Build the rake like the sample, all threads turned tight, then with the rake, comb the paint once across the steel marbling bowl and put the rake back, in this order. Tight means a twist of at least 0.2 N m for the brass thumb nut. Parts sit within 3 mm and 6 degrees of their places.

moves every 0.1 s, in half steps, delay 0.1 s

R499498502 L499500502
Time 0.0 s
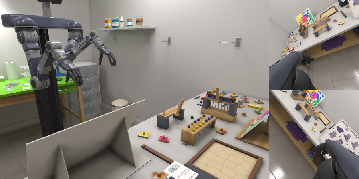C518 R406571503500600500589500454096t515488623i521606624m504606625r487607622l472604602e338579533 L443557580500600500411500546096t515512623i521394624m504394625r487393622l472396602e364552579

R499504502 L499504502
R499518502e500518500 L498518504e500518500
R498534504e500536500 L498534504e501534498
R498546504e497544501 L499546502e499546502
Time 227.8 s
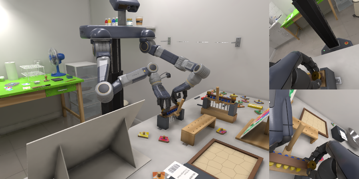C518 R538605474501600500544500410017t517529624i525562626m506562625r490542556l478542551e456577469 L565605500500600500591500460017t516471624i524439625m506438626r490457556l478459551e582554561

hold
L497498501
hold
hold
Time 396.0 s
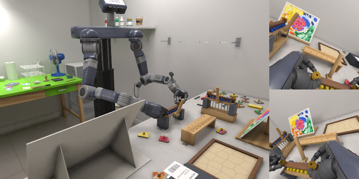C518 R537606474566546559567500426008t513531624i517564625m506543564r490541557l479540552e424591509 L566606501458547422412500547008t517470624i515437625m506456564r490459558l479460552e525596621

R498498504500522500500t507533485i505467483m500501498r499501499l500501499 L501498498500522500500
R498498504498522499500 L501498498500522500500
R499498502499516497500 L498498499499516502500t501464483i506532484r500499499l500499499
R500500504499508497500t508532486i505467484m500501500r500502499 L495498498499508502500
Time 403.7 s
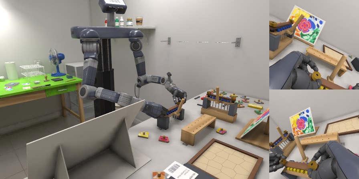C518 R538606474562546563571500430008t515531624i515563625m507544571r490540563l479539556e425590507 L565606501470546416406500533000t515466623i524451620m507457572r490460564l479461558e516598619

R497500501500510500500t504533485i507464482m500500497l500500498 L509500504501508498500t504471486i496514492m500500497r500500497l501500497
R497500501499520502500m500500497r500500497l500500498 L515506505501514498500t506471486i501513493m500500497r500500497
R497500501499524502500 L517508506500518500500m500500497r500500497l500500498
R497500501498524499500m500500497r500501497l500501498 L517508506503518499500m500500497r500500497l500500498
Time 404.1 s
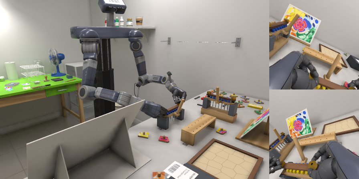C518 R537606474569546556563500422008t514531624i516564626m507544567r490540559l479540554e423592512 L564605500462545419410501543000t512465623i519455619m507457568r491460560l479461555e522597620

R497500501498524499500 L517508506503518499500
R498500499500524500500m500500497r500501498l500501498 L515508505503520499500i503514492m500500497r500499498l500499498e551480508
R496500498500524500500 L517508506503520499500e552478506
R494498499500524500500 L517510506503518499500
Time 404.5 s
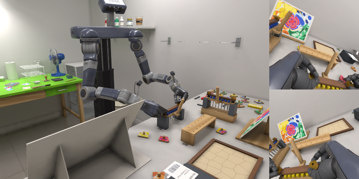C518 R538606475578546542547500412006t516532623i516562626m507544564r490541557l478541552e422596520 L565605500449545427418500557000t514465623i519457618m507457565r491460558l479460552e532593621

R492498499500524500500m500501499r499501499l500501499 L517508506501518498500t506466484i503515492m500499498r499499499l500499499
R492498499500522500500 L517508506502520496500
R493498497500514500500 L518508504502518496500t506465484i503515491m500499499r499499499l500499499
L515508505501516498500t505463483i503515490r500499499
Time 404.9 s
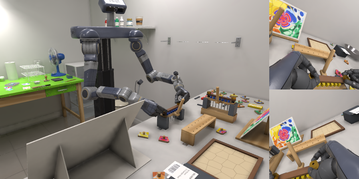C518 R539606475582546533537500407006t515533623i516562625m507545563r490542556l478542551e423598526 L565605500439545435427500569000t514466624i519458619m507456563r490459557l478459551e538590620

L515508505501510498500t505463483i503516490r500498499
Lt505463482
hold
Lt501497500i498489506m500501511r500503510l501503508
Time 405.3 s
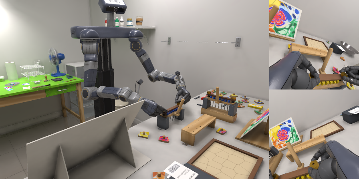C518 R539606475582546533537500407006t515533623i516562625m507545563r490542556l478542551e423598526 L565605500436545437430500571000t514466624i519459620m507456563r490457556l478459551e540589619

R500500500500500500500 L500500500500500500500i498490506
Li498490506
Lt502483496i499497501m499500502r500500502
Lt504470489i502510493m500500497r500499498l500499498
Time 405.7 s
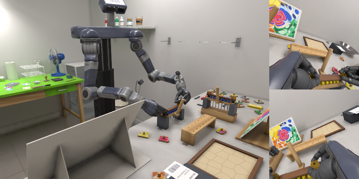C518 R539606476582546533537500407004t515533623i516560625m507545563r490542556l478542551e423597526 L565604500436544437430500571000t513467625i518458622m506457574r490460566l479461559e540589619

R497498501500500500500 L497498501500500500500t507459480i505520484r500500497l501500497
Li505521485m500500497r500500497l501500497
Lt507462480i505520486m500500497r500500497l501499497
R493498497t503526488r500501499 Lt507464481m500500497r500500497l500500498
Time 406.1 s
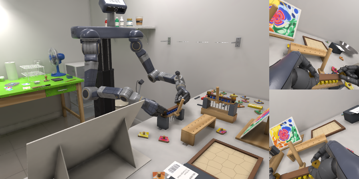C518 R540606476582546534538500407000t516537622i516558624m507545563r490542556l478542551e423597526 L564604500435544438431500572000t512463624i518458621m506457570r490460562l479461556e540589619

Li505519487m500500497r500500497l500500498
Rt502519493i504477490r500501500 Lt506466482i505517487m500500498l500500498
Rt501506498i501493498r500500501 Lt505479490i502505495m500500501r500500501l500500501
Rt500499500i500501500 Lt502503498i499483503m500500505
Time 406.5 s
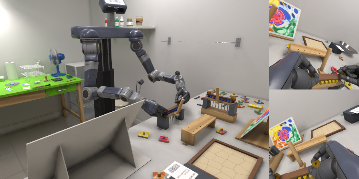C518 R540606476582546533538500407002t516536623i516559625m507545563r490543556l478542551e423597526 L564604500435544438431500572000t512462624i519456620m506457567r490460560l479461554e540589619

Rt500498500i500502500r500499500 Lt501520501i498469505m500500506r500499505l500500505
Rt500498499i500502499 Lt500523501i496470505m500500505r500500504l500500504
Rt500497499i500503499m500500501r500499500l500500501 Lt500519501r500499503
Rt499490501i499510500m500501503r500499504l500499501 Lt501505500i499495500r500500502l500500502
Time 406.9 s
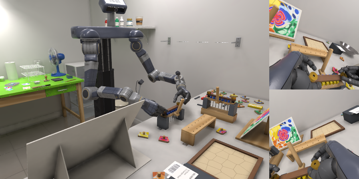C518 R539606475582546533537500407009t516531622i516564624m507545563r490542557l478542551e423597526 L565604500436544437430500572028t514484624i517425625m506457574r490460565l478461559e540589619

Rt499488502i499511501m500500506l501498505 Lt501498500i499500500
Rt499490502i499507501m500500506r500499507l501499503
Rt500497501m499500505l501499506 Lt500497500i499501500
Rm499499505r500499505 Lt500498500
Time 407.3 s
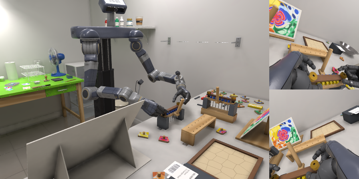C518 R539606475582546533537500407024t515520624i515573625m507545570r490540563l479540555e423598526 L564604500436544437430500572025t514481624i516426625m506457574r490460566l478461560e540589619

Rt500501500r500500502l500499504 Li500501500
Rm500499503r500500502 Li500501500
Li500501500
Lt500499500i499501500
hold
Li500501500
hold
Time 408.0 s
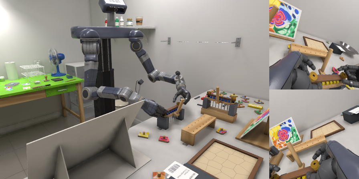C518 R539606475582546533537500407022t515521624i515573626m506544574r490540566l478539559e423597526 L565604500436544437430500571022t515479624i515427625m506457574r490460566l478461560e540589619

hold
R487498494500502500500t500501500i500498500 L509508504501498498500
R476496489500506500500t500506499i500494499m500500499r500500499l501500499 L519518506502498496500t501494499i501506499l501500499
R477496492499518502500t500501500i500499500m500500501r500500499l501500500 L518516504504506495500t501498500i500502500l501500500
R484498497497526501500i500499500m500500501r500501500 L511510500504514495500t500493499i500506499l500500499
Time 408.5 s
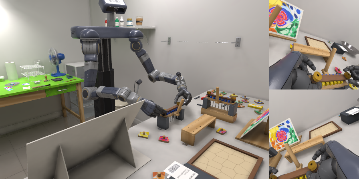C518 R535606473585547525529500404018t515524624i515570625m506543574r490540566l479539559e422598530 L568607501435547440432500573018t515476624i516430625m506457574r491460566l479461559e541588618

R492498503498518499500i500501500r500500501 L506504501t500502500i499498500l500500501
Rt500499500
R497500501500502500500 Lt500503501
Lt500501501
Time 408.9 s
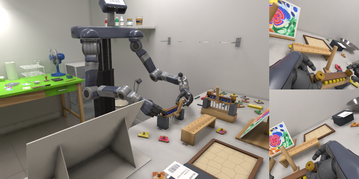C518 R535606473586547520523500403020t515523624i515571625m506544574r490540566l479539559e423599534 L569608501434548442434500575020t515478624i515429625m506457574r490460566l479461560e543587617

hold
Lt500499500
hold
R501498503 L493494501
R505498504 L489490500
R506500505500498500500 L489490500499502502500
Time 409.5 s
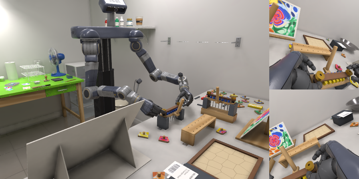C518 R536606474586547520523500403020t515523624i515571625m506544574r490540567l479539559e423599534 L568607501434548442434500575019t515477625i515429625m506457574r490460566l479461560e543587617

R506500505501496498500 L489492500498504504500
hold
hold
hold
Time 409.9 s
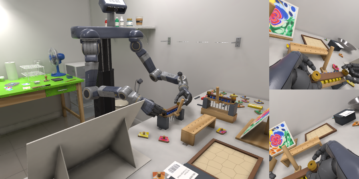C518 R537606474586546522525500403020t515523624i515571625m506544574r490540567l479539559e423599533 L566606501432546443435500576019t515477625i515429625m506457574r490460566l479461560e543587617

Rt500505500i500496500 Lt500494500i500503501
L500498500497500501500
Ri500496500 Li500504500
Rt500504500i500496500 L497500501500500500500t500495500i500507500
Rt500504500i500496500 Lt500500499
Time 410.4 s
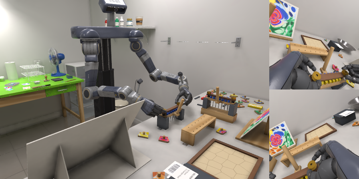C518 R537606474586546522525500403013t515527624i515567625m506544574r490540567l479539559e423599533 L567606501432545442435500576013t515473625i515432626m506457574r490460566l479461560e543587616

Rt500504500i500496500 Li500506500
Rt500505499i500495499r500500499 Lt500493498i501507498l500500499
Rt502518494i503482494m500500497r500500497l500500498 Lt502478494i504520493m500500498r500500498l500500498
Rt503531487i505470487 Lt504466487i506530486m500500497r500500497l500500497
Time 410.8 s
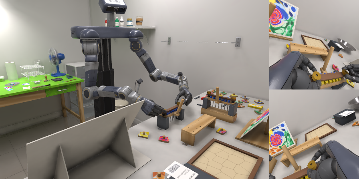C518 R537606474586546522525500403010t515529624i515565625m506544574r490540566l479539559e423599533 L566606501432546442435500576010t515472624i515437626m506457574r491460566l479461560e543587617

Rt504534485i506467484m500500497r500500497l501500497 Lt504463484i506533483m500500497l501500497
Ri506466483m500500497r500500497 Li506534483m500500497r500500497
Rm500500497r500500497l501501497 Lm500500497r500500497l501499498
Rt503533485m500500497r500500497 L500498500500504500500m500500497l500500498
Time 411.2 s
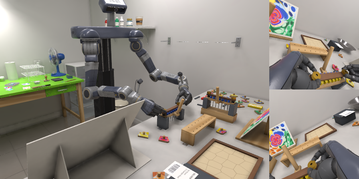C518 R537606474586546522525500403008t516531624i515564625m506544569r490540561l479540555e423599533 L566606501432546443436500577008t515470624i515438625m507456569r491460561l479460556e543587617

Rm500500497r500500497l500500498 L500498500500510500500t505464484m500500497r499500497l500500498
Rm500500497l500500498 L500500500500514500500m500500497l500500498
Rm500500497r500501497l500500498 L501498498500514500500m500500497r500499497l500499498
L500498500500512500500
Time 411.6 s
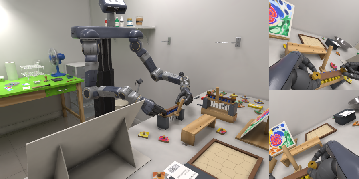C518 R537606474586546522525500403008t515531624i515564625m506544566r490540559l479540553e423599533 L567606500427546449442500582008t516470624i515438625m507456566r490460559l479460553e546585613

Rm500500497l500501499 Lm500499498r500499498l500499498
L497498501
Rm500501498r499501499l500501499
Lm500499499r500498499l500499499
hold
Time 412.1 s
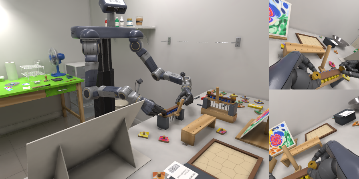C518 R537606474586546522525500403008t515531624i515564625m506545563r490542556l478542551e423599533 L567606500426546451444500583009t516470624i515438625m507455563r490457556l478458551e547584613

Rr500501499l500501499
hold
L496496500
hold
L497498501
R497500501
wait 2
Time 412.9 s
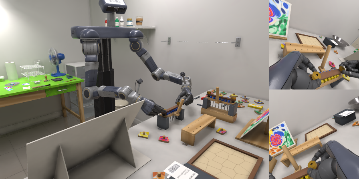C518 R537606474586546522525500403008t515531624i515564625m506545563r490542556l478542551e423599533 L566606500426546451444500583009t516470624i515438625m507455563r490457556l478458551e547584613

L498498499501504498500
L498498499501510498500
L498498499500512500500
L498498499499512502500
L498498499500510500500
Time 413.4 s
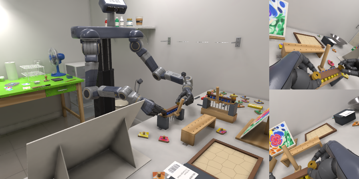C518 R537606474586546522525500403008t515531624i515564625m506545563r490542556l478542551e423599533 L567606500423546455450500586009t516470624i515438625m507455563r490457556l478458551e550582610

hold
hold
Lt502463483
hold
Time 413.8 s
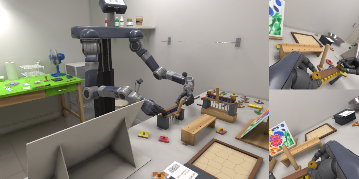C518 R537606474586546522525500403008t515531624i515564625m506545563r490543556l478542550e423599533 L567606500422546457452500588009t517471625i515438625m507455563r490457556l478458551e550581609

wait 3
Rt503530487i506469486r500501500 Lt501467486i506530486
Rt501515495i503485495 Lt500484495i502514495
Rt500499500i500501500r500499500 Lt500501500i500499500
Rt500498500i500502500r500499500 Lt500502500i500498500
Rt500498500i500503500 Lt500502500i500497500
Rt500497500i500503500 L497498501t500503500i500497500
Rt500492500i500507500m500499504r500499502l500500502 Lt500508499i500491500m500500502r500502502l500501501
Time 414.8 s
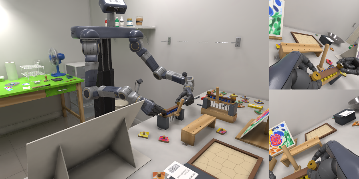C518 R537606474586546522525500403013t516528624i516567625m506545563r490542556l478542550e423599533 L566606500422546458453500588014t516474625i515435625m507455563r490457556l478458551e550581609

Ri499505500m500498507r500499506l500499503 Lt499506499i500493500m500502507r500502506l501502505
Rt500495500m500499509r500499505l501498506 Lt499503500m500502507r500500505l500501504
Rl500499503 Lm499501507r500501503l501502504
Rm500501504r500500502l501498504 Lm499500505r500500502l501502503
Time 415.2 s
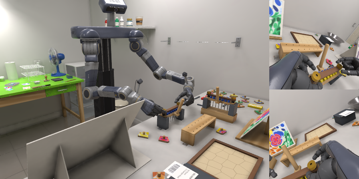C518 R537606474586546522525500403022t515521624i515572625m506543571r490541561l478540555e423599533 L566606500422546458453500588022t515479624i515428625m507457571r490459561l478460555e550581609

Rm500500502r500500502l501498503 Ll501501503
Rm500500502r500500502 Lm500500502r499500502
Rr500500502l500500502 Lr499500502
Rr500500502 Lr500500502l500500501
Rr500500502 Lr500500502l500500501
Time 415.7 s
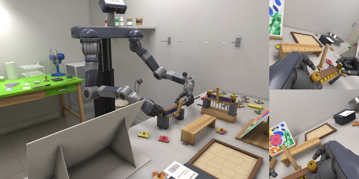C518 R537606474586546522525500403022t515521624i515572625m507543574r490540565l479539559e423599533 L566606500422546458453500588022t515479625i515427625m506457574r490459565l479461559e550581609

Ll500500501
Rt499501500i500499500 Lt500498500i500501500
Rt500504500i501496500 L497498503500492500500t500495499i500503500
Rt499500500i501500500 L497498503500482500500t500499500i499500500r500500501
Rt501506499i501495499 L496498505500476500500t500495499i500504499e476522533
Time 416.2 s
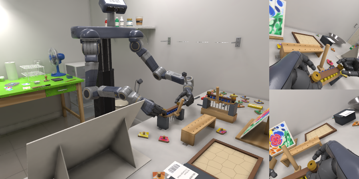C518 R537606474586546522525500403019t515523624i516571625m507543574r490540566l479539559e423599533 L566606500426546451445500584019t516476624i515428625m506457574r490459566l479461559e548583611

Rt500499500i499500500 L496498505500474500500t500488497i501512497m500500498r500500498l500499498
Rt500506499i500495499 L496498505498482499500t499500500i500501500m500500501r500501500l501500500
Rt501513497i501488497m500500497r500500497l500501498 Lt500495499i500504499m500500499r500500499l500500499
Rt501517496i502483496l501500497 L500498500500498500500t500505501i499495501m500500501r500500501l500500501
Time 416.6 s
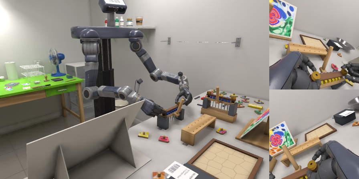C518 R537606474586546522525500403011t515529623i516566624m507543573r490540565l479539559e423599533 L566606500432546443437501577013t515473624i515433624m506457574r490460565l479461559e544587616

Rt499495501i499504501m500500501r500500501l500500501 Li499497501r500500501l500500501
Rt499493502i499507502r500500502l500500502 Lt500505501
Rt499496501i499504501r500500503 Lt500500501i500500501
Rt501514497i502486497m500500499r500500499l500500499 Lt500495500i500505500
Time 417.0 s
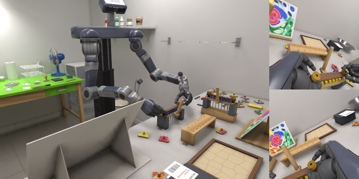C518 R537606474586546522525500403017t515524624i515570626m507543574r490540566l478539559e423599533 L566606500432546443436500577018t515477624i515430625m506457574r490460566l479461560e544587616

R499498502t503529490i504471490m500500497r500500497l501500497 Lt500494500
Rt500503500i500501500m500500501r500500501l501500500 Lt500494500i500506500
R499498502t501509498i502491498m500500501r500500501 Lt500500499i500505500
Rt502522492i504478492m500500498r500501499l500500499 Lt500500499i500505500
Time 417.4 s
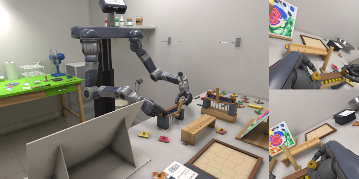C518 R537606474586546522525500403009t515530624i515565625m507543574r490540565l479539559e423599533 L566606500432546443436500577011t515472625i515435626m506457574r490460566l479461560e544587616

Rt504533486i506467485r500500497 Lt500496499
Rm500500497 Lt502481495i503516494m500500498r500500498l500500498
Rt504533485i506467484m500500497r500500497l501501498 Lt503468489i505527488m500500497r500500497l501500497
Rm500500497l501501498 Lt505462484i507533483m500500497
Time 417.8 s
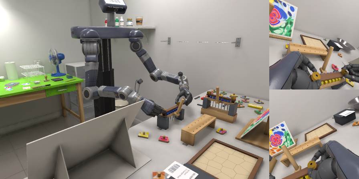C518 R537606474586546522525500403007t515531624i515564625m507543569r491541562l479540556e423599533 L566606500432546443436500577008t515471624i516438625m506457572r490460564l479461557e544587616

Rm500500497r500500497l501501498 Lm500500497r500500497l501499497
Rm500500497r499500497l500500498 Li506533483m500500497r500500497
R498500504500504500500 Lm500500497l501500498
R498500504500512500500m500500497r500501497l500500498 Lm500500497r500500497l500500498
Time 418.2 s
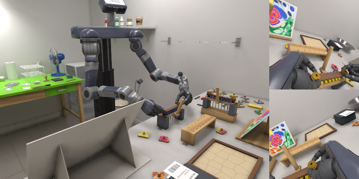C518 R537606474586546520522500403007t515532623i515564625m507543566r490540559l479540553e423599534 L566606500431546444437500577008t515470624i516438625m506457568r490460561l479460555e544587616

R498500505502518501500
R498498505500518500500 Lm500500497r500499497l500500498
R498500504500518500500m500501499r499501499l500501499
R498500504500518500500 Lm500500497r500499498l500499498
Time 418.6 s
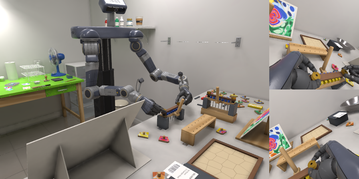C518 R537606475588546510511500401007t514532623i515564625m507544564r490542557l479541552e424600537 L566606500431546444437500577008t515470624i516438625m506457565r490459558l479460553e544586616

R497500501500514500500
R497500501t506531487m500501499r500501499l500501499
Lm500499499r499499499l500499499
hold
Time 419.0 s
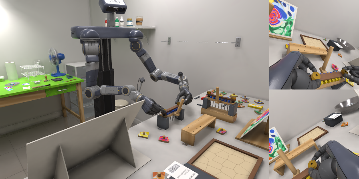C518 R537606475588546505505500400008t513532623i516565626m507545562r490543556l478542551e424600538 L566606500431546444436500577009t515471624i516437626m507456563r490458556l478459551e544586616

hold
Rt504521493i504476491 Lt503475491i504523491r500499500
Rt501505499i501494499 Lt501494499i501506499r501500500
Rt500499500i500501500 Lt500501500i500499500
R498498499t500498500i499502500 Lt500502500i499498500r500501500
Rt500497500i500503500 Lt500503499i499497499
Rt500494500i500505500m500500501r500500501l500499501 Lt500505500i499495500m500501501r499500501l500501501
Rt501489500i500508499m500499505r500499504l500498504 Lt501510500i500490500m500500504r500502503
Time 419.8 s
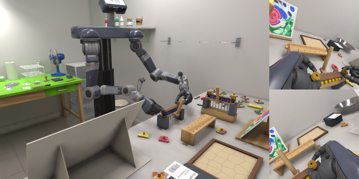C518 R537606475588546504505500400014t513528624i516569626m507545563r490543556l478542551e424600538 L566606500432546443436500577015t515475624i515434625m507456563r490459556l478459551e544587616

Ri499505500m500498507r500497505l500499503 Lt500507500i500492500m500500506r500501506l501502505
Rt501495501m499498508r500498506l501498505 Lt500503500m500500506l501501504
Rm499500506r500499503l500500503 Lm500500506r500500503
Rm500501504r500500502l500500503 Lm500500505r500500502l500500502
